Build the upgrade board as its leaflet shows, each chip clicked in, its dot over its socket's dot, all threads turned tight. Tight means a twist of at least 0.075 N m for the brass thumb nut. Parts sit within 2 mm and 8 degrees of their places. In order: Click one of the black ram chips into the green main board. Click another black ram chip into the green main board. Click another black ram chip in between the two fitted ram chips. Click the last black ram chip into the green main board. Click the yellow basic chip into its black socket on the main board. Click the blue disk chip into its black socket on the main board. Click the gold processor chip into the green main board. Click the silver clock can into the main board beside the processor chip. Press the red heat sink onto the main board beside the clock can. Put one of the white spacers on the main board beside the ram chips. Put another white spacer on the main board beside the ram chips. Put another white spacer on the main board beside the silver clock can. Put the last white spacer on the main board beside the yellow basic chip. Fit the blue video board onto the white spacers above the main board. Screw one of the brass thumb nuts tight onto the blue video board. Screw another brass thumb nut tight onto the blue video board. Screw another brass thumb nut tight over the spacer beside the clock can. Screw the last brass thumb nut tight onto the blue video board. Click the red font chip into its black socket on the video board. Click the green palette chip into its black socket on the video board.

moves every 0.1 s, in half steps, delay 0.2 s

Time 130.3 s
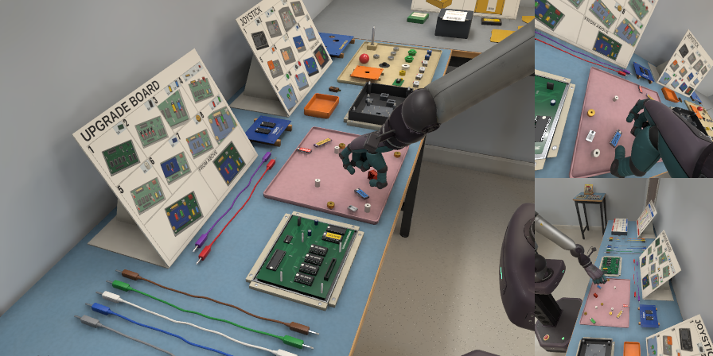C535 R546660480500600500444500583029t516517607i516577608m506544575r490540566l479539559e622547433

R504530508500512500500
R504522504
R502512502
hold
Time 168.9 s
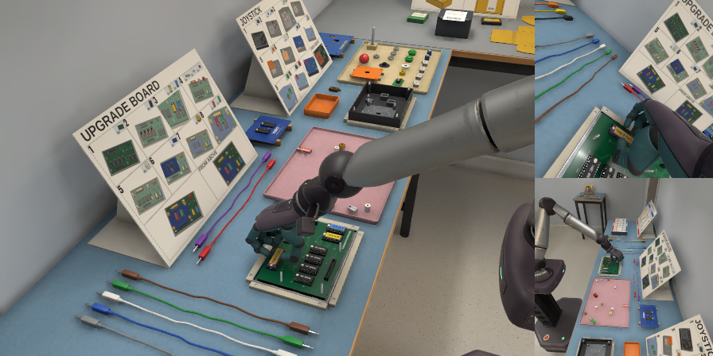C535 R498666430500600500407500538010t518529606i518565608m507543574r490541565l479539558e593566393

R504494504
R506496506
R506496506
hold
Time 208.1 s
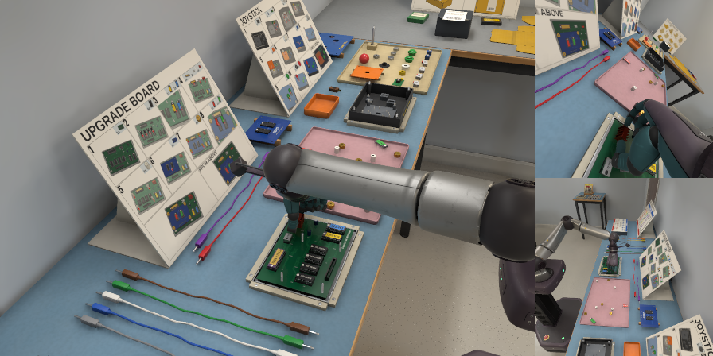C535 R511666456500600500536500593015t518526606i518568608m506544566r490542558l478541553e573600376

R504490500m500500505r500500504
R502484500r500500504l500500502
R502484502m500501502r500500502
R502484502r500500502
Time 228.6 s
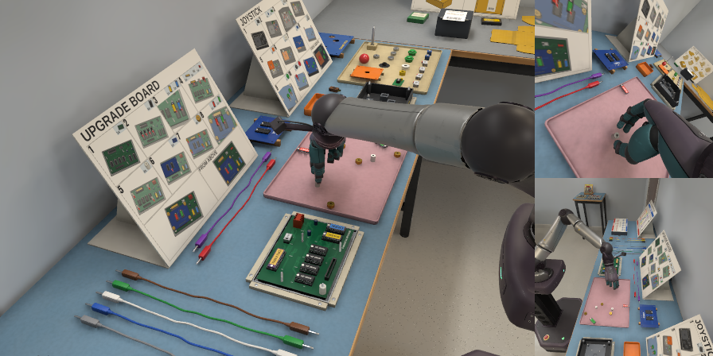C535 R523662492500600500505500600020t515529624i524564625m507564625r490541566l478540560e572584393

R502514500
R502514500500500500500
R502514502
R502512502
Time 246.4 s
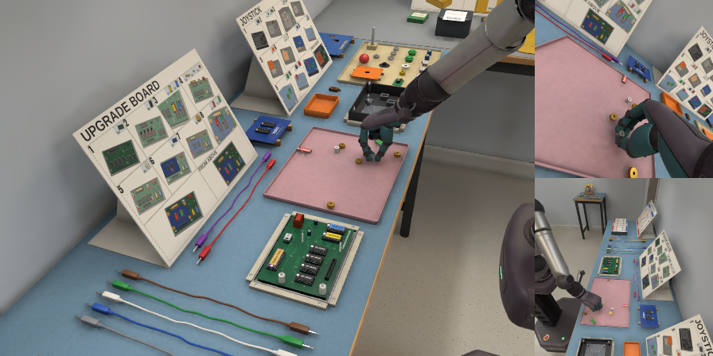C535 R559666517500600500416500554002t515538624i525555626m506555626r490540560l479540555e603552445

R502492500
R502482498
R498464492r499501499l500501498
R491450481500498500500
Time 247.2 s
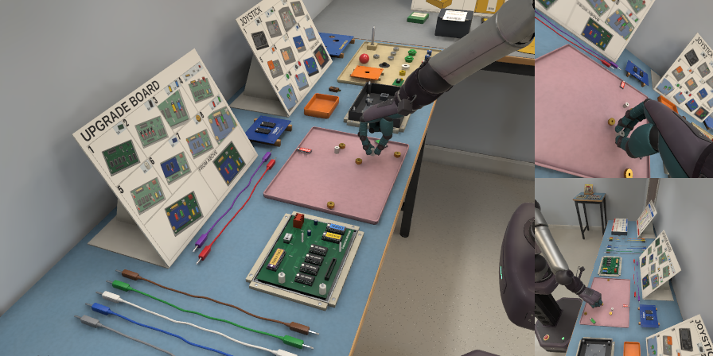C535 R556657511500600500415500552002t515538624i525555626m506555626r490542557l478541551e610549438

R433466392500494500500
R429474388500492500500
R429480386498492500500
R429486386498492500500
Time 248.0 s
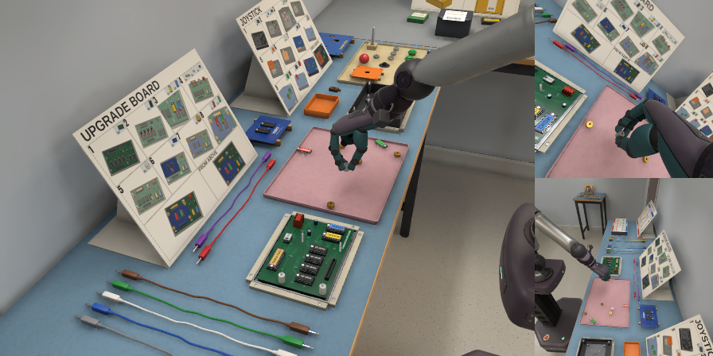C535 R535649478501600500411501545002t515538624i525555626m506555626r490542556l478542551e620547427

R429504384500494502500
R431510386498492502500
R435514394498492500500
R444522405498492500500
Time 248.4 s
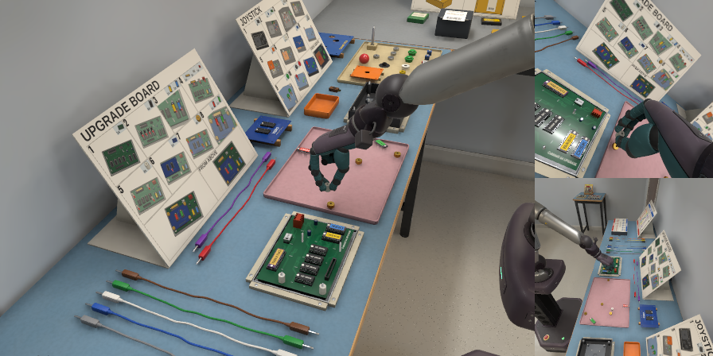C535 R521650458500600500409500542002t515538624i525555626m506555626r490542556l478542551e614549418

R458526428
R471530450
R484528473
R493522488
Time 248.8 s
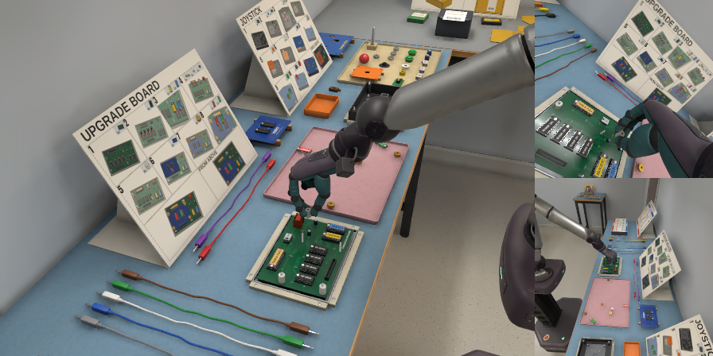C535 R514653445501600500408501539002t515538624i525555626m506555626r490542556l478542551e608552411

R500514496
hold
hold
hold
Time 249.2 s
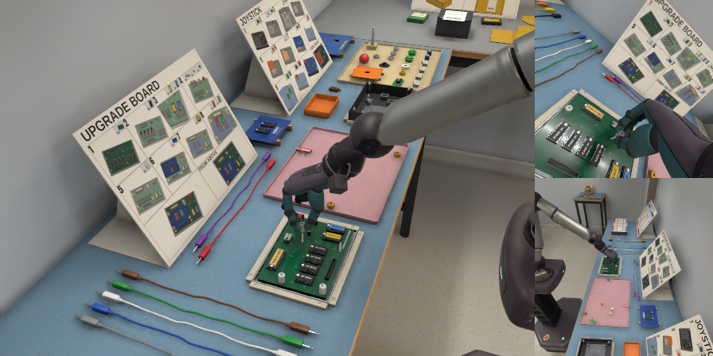C535 R512657443500600499408501538002t515538624i525555626m506555626r490542556l478542551e606553410

hold
R502498502
hold
R502498504
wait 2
Rt500509498i498494498m499494497r500501499
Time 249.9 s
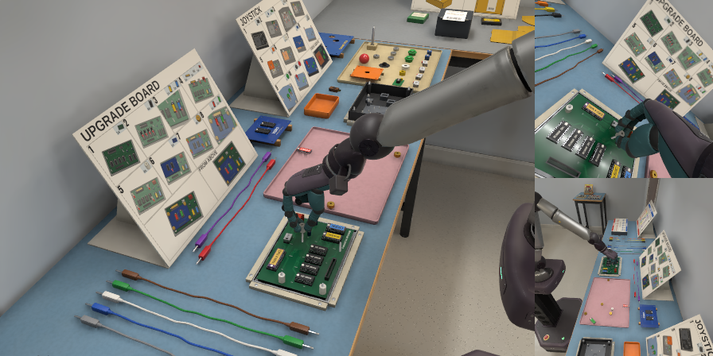C535 R512657443500600499408500538002t515538624i525555626m506555626r490542556l478542551e605553410

R502498502
hold
hold
hold
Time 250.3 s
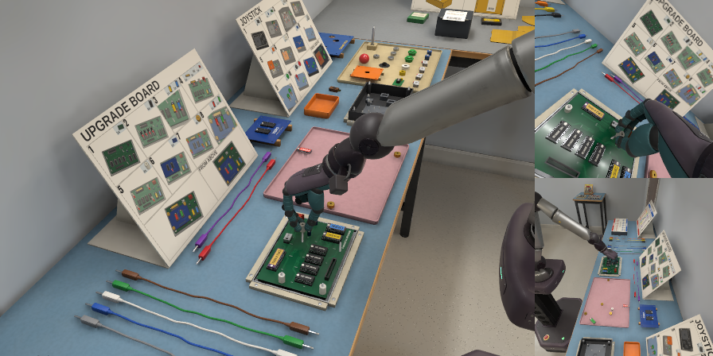C535 R512657443500600499408500538002t515537625i524555626m506554625r490543555l478542550e605553410

R502500502502500500500
R502502502
R502504500
R502504500
R504504500
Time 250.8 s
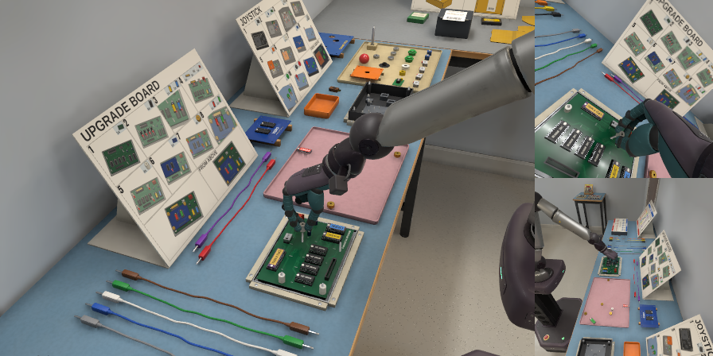C535 R512657443500600500408500538002t515537625i524555626m506554625r490543555l478542550e605553410

R504504502
hold
R502502502
R502502502
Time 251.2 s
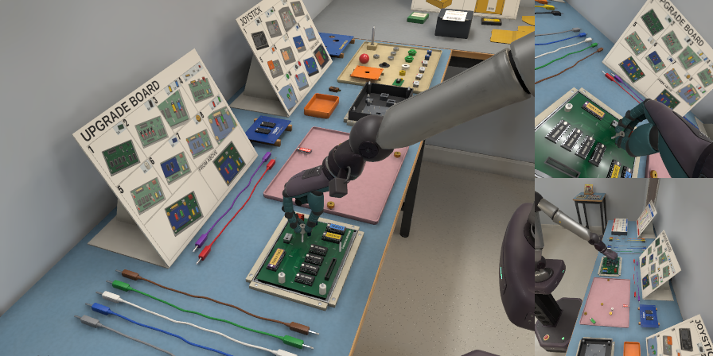C535 R512658443500600500408500538002t515537625i524555626m506554625r490543555l478542550e605554410

R502504502
Rt501510497m500496498
R502504500
R502498500
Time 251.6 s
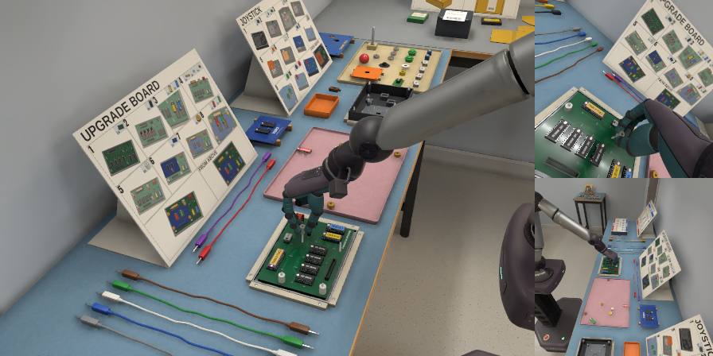C535 R512659443500600500408500538002t514537625i524554626m506554625r490543555l478542550e604554410

hold
hold
hold
hold
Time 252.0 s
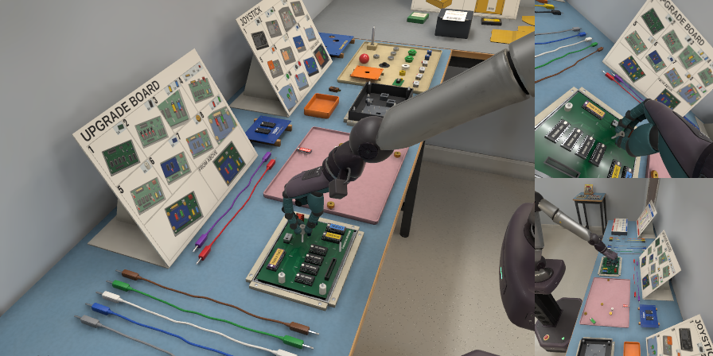C535 R512658443500600500408500538002t514537625i524554626m506555625r490543555l478542550e604554410

hold
hold
R504500502500500502500
Rt500509497i499495498m500497499
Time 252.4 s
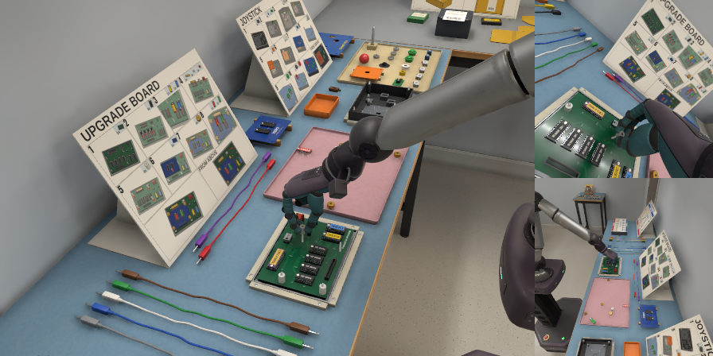C535 R512659443500600500408500538002t514537625i524554626m506555625r490543555l478542550e604554410

R504502502t500508498i499496499r500500501l501499501
R502504502r500499502l501499502
hold
R502502502t501508497i499496498
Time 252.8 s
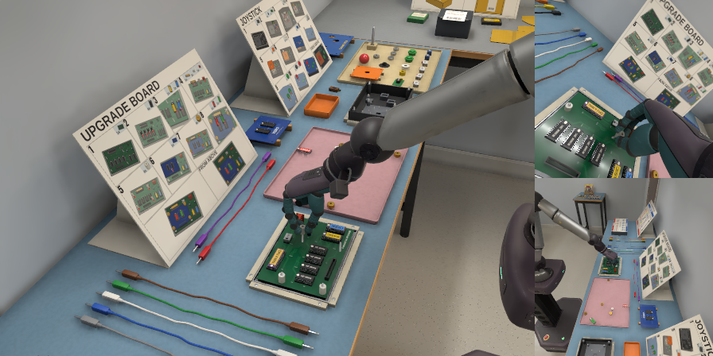C535 R512659443500600500408500538003t514537625i524555626m506555626r490543556l478542551e604554410

R502502502
hold
R502504500
R502504500
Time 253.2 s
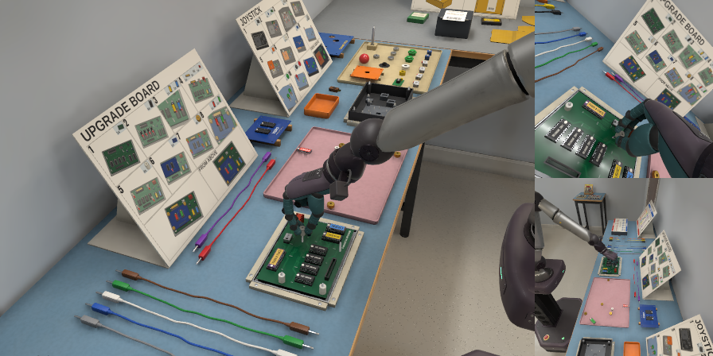C535 R512659443500600500408500538003t514538625i524555625m506555626r490542558l479541552e604554410

R502506500
R502506502
R502508502
R502510502
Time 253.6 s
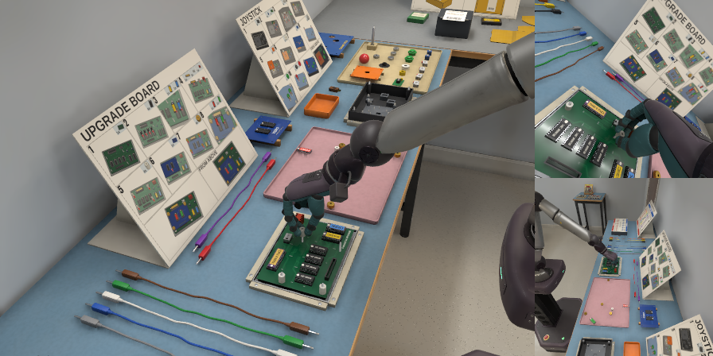C535 R512660443500600500408500538003t514538625i524555625m506555626r490542558l479541552e603554410

R502512502
R502514502
R502512502m500496498r500500501
R502510502l500500501
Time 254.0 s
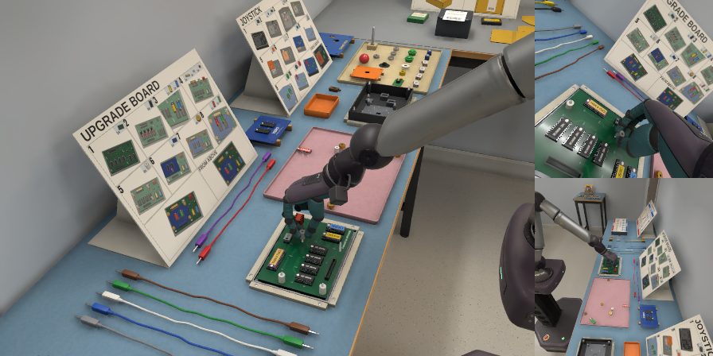C535 R512663443500600500408500538003t514537625i524555625m506555626r490542558l479541552e602554410

R502506502
R502504502t501508498
R502502502
hold
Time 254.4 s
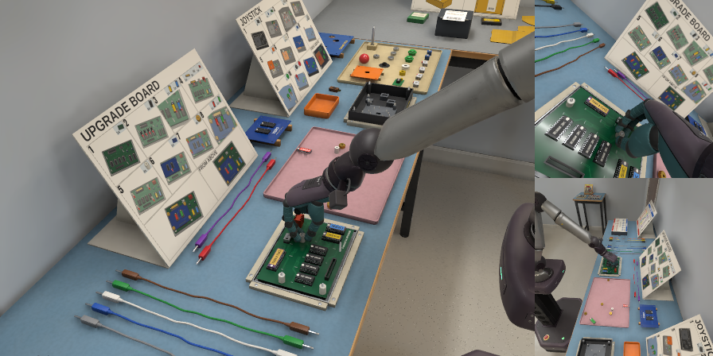C535 R512664443500600500408500538003t514537625i524555625m506555626r490542559l478541553e601555410

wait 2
Rt500504499i499498499m500499499
Rt500499500i500499500m500499500
Rt500498500i500502500m500502500
Rt500496500i500504500m500504500
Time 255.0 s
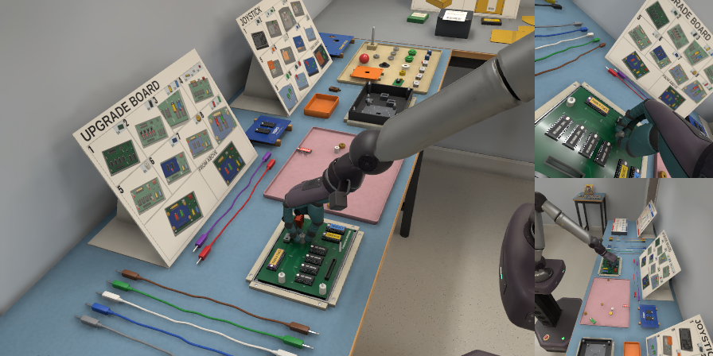C535 R512664443500600500408500538004t515537625i524555625m506555626r490542559l478541553e601555411

Rt500493500i500509500m500509500r500500502l500500501
Ri500508500r500498503
Rt500497500i500505500m500505500r500498504l501497503
Rt500500499r500498504l501498503
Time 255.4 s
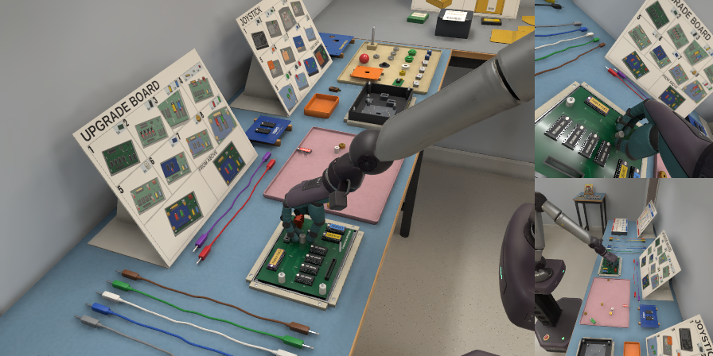C535 R512664443500600500408500538018t515530625i524562625m506563626r490541561l478541554e601555411

Rl501499503
Rr500500502l500500502
Ri500502501r500500502l500500502
Ri500503501l500500502
Rr500501501
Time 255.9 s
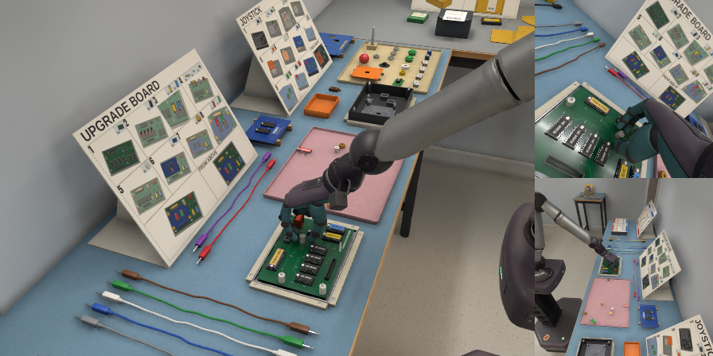C535 R512664443500600500408500538018t515530624i524562625m506564626r490540566l479539559e601555411

Rl500500501
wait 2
R502490502i500504501
R502478504
R507462514
R512450529t500499500i500503500
R522446559i500499499
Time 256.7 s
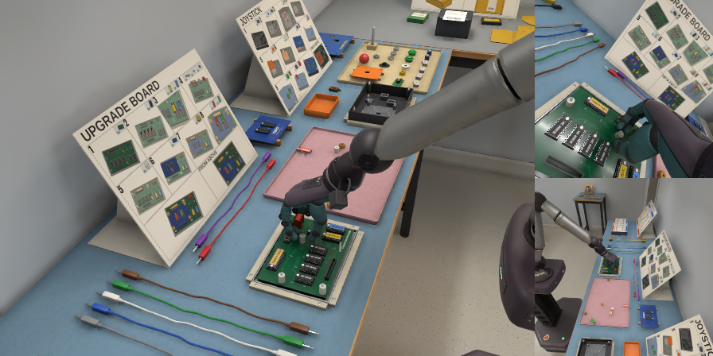C535 R512662443500600500408499538019t515530624i524565626m506564626r490540566l479539559e603554411

R527448584
R535456606
R539464618i500499500
R542472624
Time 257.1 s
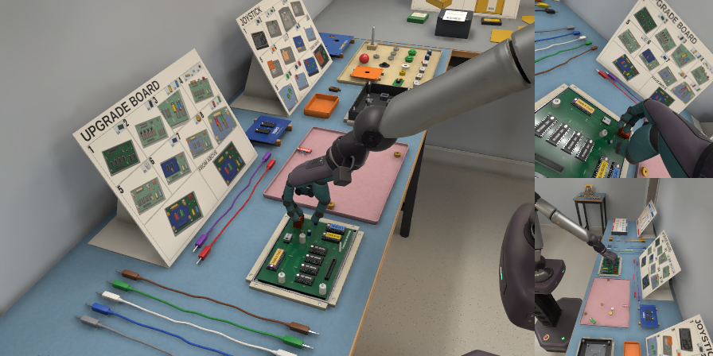C535 R515654453500600500408499538020t515529624i524565625m506564626r490540566l479539559e608551418

R542480628
R542486630
R542490630
R542494630e485504547
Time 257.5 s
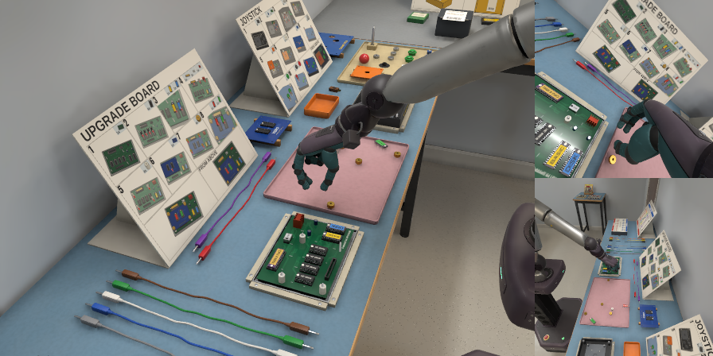C535 R521650473500600500408500538020t515529624i524564625m506564626r490540566l479539559e611549429

R542498630e475508546
R542504630
R542508630500498500500
R542514630
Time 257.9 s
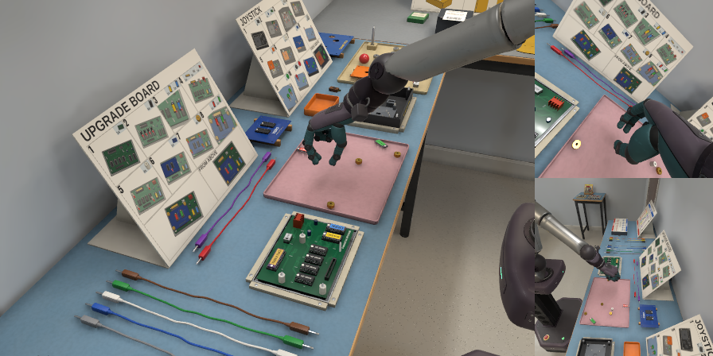C535 R528649493500600500408500538020t515529624i524564625m506564626r490540566l479539559e608550436

R542520626
R539528616500500502500
R534534602
R527540576
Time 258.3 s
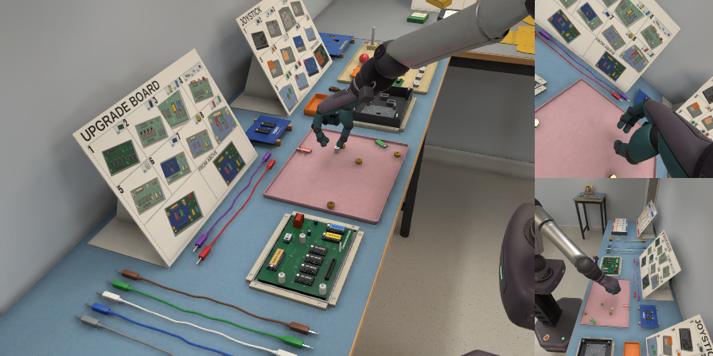C535 R534652514500600500407500538020t515529624i524564625m506564626r490541566l479539559e602553447

R517542551
R510536525e478518527
R505526512e485512515
hold
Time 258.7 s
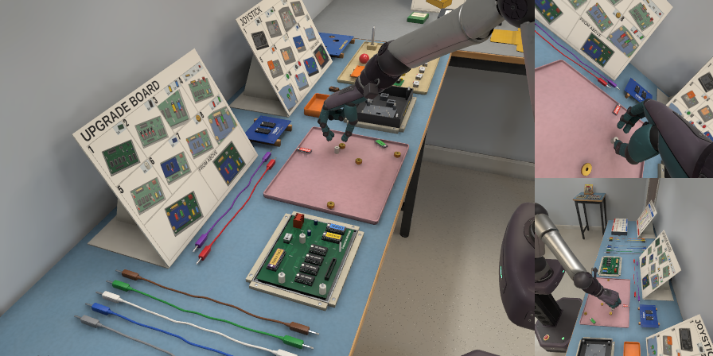C535 R538659527499600500407500538020t515529624i524564625m506564626r490541566l479539559e598557456

R502506500
hold
hold
hold
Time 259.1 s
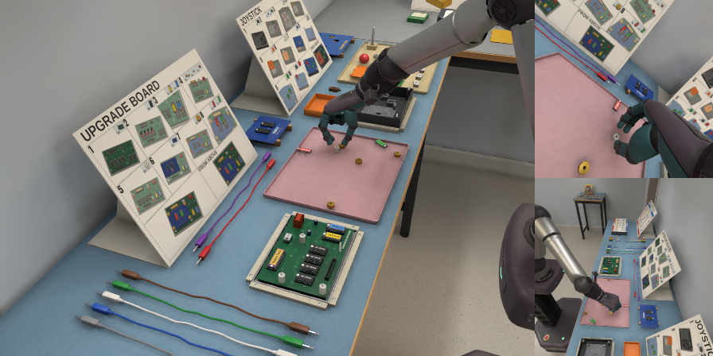C535 R538661527499600500407499538020t515529624i524564625m506564626r490541566l479539559e597557456

hold
hold
R502498498
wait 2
R502502498
R504506498
R504510498500500498500
R504514498
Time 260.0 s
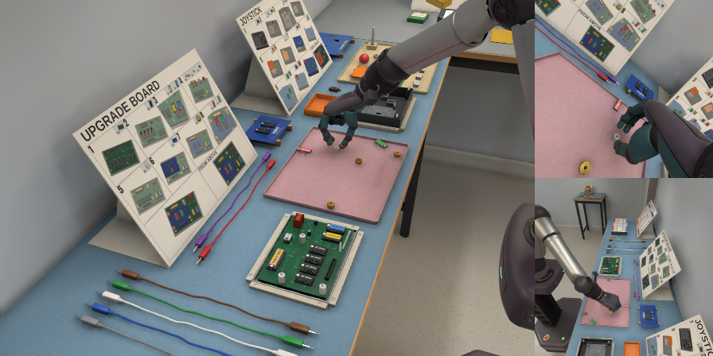C535 R538661527499600500407499538020t515529624i524564625m506564626r490541566l479539559e597557456

R504514498
R502516498
R502514498
R502514498
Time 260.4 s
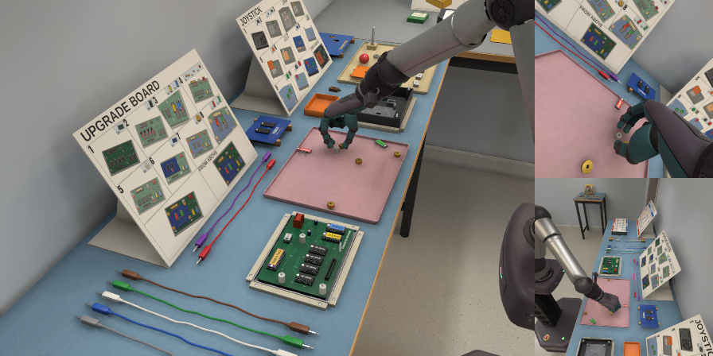C535 R539664527500600500407500538020t515529624i524564625m506564626r490541566l479539559e596558457

hold
R502506500
hold
hold
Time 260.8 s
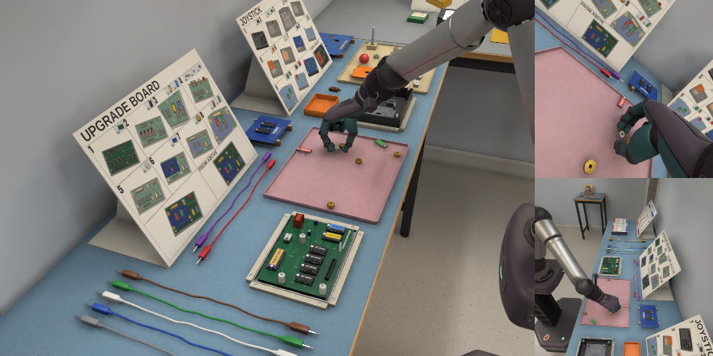C535 R539666527500600500407500538020t515529624i524564625m506564626r490541566l479539559e596559458

hold
Rt500504500i500495500m500495500
hold
Rt500504500i500495500m500494500
Rt500504500i500495500m500494500
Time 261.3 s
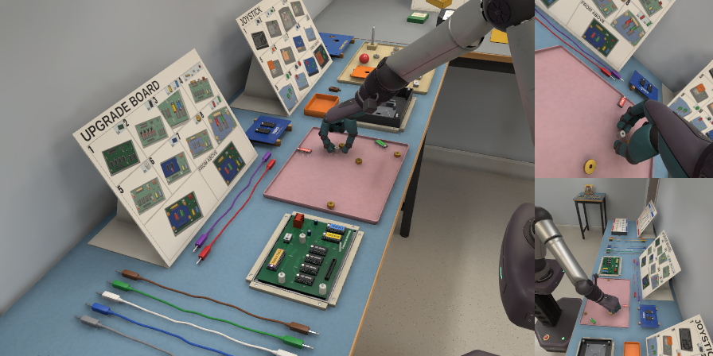C535 R539666527500600500407500538014t515532624i524561625m506560626r490541566l479539559e596559458

Ri500495500m500494500
Rt500504500i500495500m500494500
Rt500502500i500494499m500495499
Ri500499500m500498499
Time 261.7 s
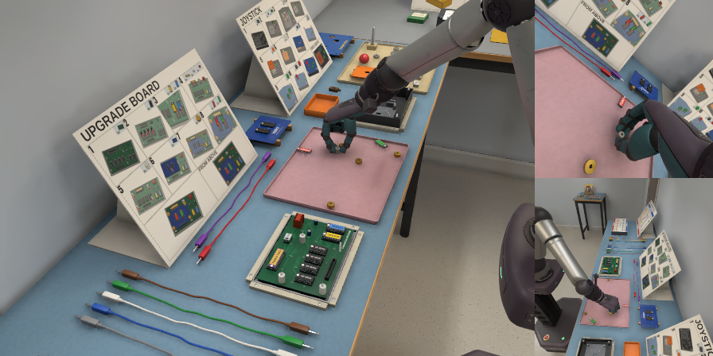C535 R539666527500600500407500538005t515535624i524556626m506554626r490541566l479539559e596559458

Rt501506498i499498499m500497498r500500499l500500499
Rt501510497i499498499m500497498r500500497l501500497
Ri499497498
Rt501509497i499495498m500495498r500500497
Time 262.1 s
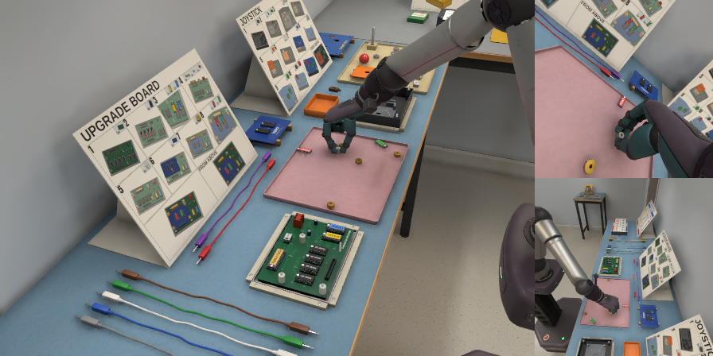C535 R539666527500600500407500538004t515536624i524555626m506553626r490541565l479539558e596559458

Rr500500497l501501498
Rl501501498
Rr500500497l500500498
Rr500500497l500500498
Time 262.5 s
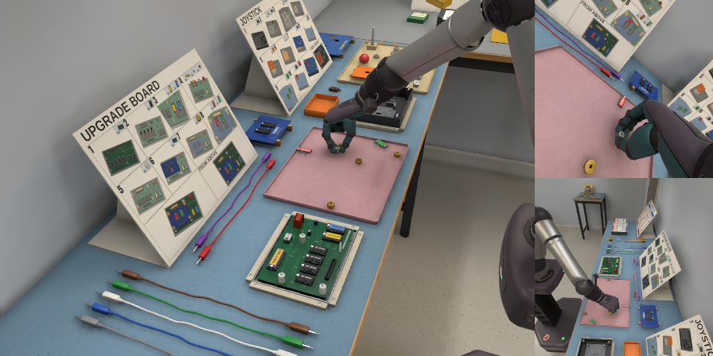C535 R539666527500600500407500538003t515536624i524555625m507553626r490540561l479539556e596559458

hold
R502490500t500509498r500501497l500501498
R502480498
R501462488
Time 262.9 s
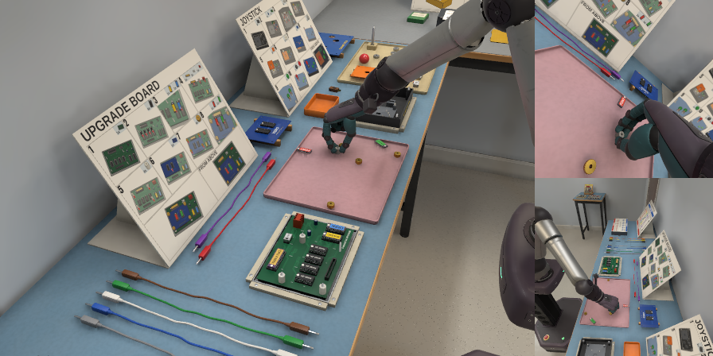C535 R539666527500600500407500538003t515536624i524555625m507553626r491541558l479540553e596559458

R500448474500498500500r499501499l500501499
R497442444500496500500
R493442416500494500500
R491450390500492500500r500501499l500501499
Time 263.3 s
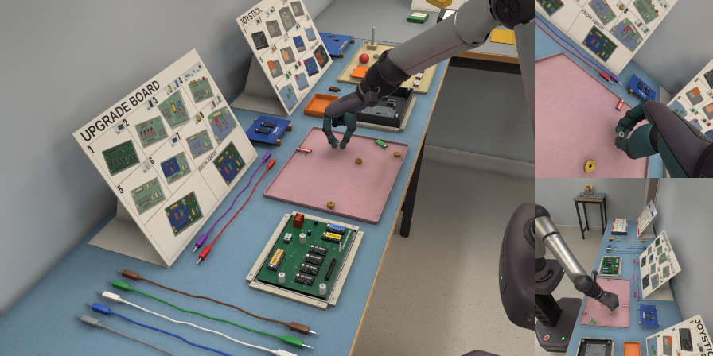C535 R538659523500600500407500537003t515536625i524555625m507553626r490542557l478541551e599556453

R490458374500490500500
R490468366500488500500
R489474362500488500500
R489480362498488500500
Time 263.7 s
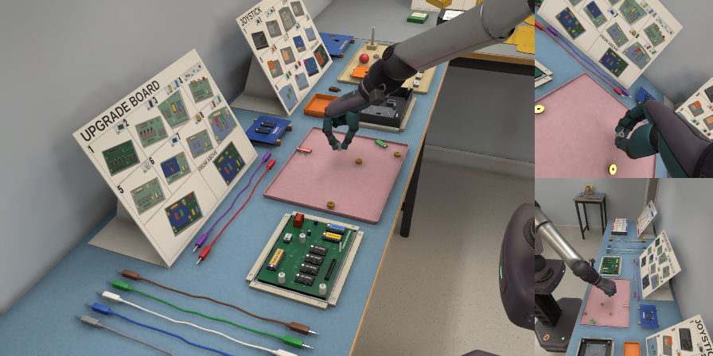C535 R536651502500600500405500532003t515536625i524555625m507553626r490543556l478542551e609550442

R489486360498488500500
R489490360498488500500
R489494360500488500500
R489496360500488500500
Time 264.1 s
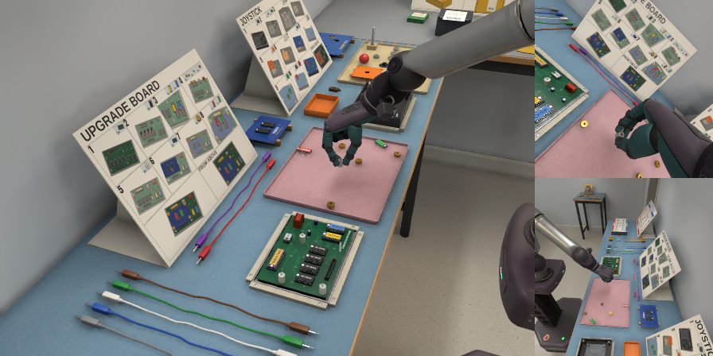C535 R534649479500600500403500525003t515536625i524555625m507553626r490543556l478542551e619547434

R489500360500488500500
R489504362498488500500
R489510362498488500500
R490514370498490500500
